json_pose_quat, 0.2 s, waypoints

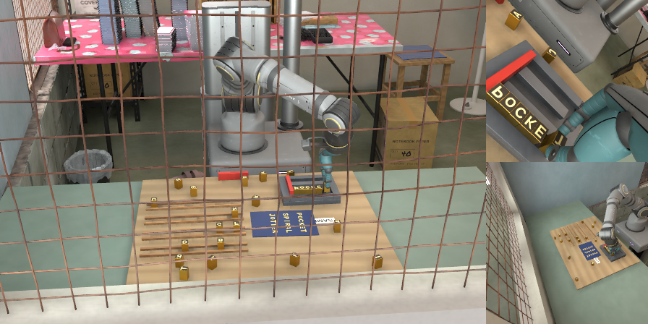R 406 177 59, 16 2 -99, -99 4 -16, 5, tips 13 26 104, 14 50 105, 6 38 53. Base. Camera 1625 -118 743, -89 7 -45, 8 100 -1
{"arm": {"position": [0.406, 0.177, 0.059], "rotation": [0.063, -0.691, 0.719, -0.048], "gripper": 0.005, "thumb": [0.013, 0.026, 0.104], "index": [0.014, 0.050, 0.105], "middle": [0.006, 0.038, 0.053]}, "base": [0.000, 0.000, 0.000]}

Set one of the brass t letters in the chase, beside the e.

{"arm": {"position": [0.404, 0.178, 0.053], "rotation": [0.051, -0.692, 0.720, -0.033], "gripper": 0.000, "thumb": [0.014, 0.038, 0.100], "index": [0.015, 0.039, 0.101], "middle": [0.006, 0.037, 0.054]}, "base": [0.000, 0.001, 0.000]}
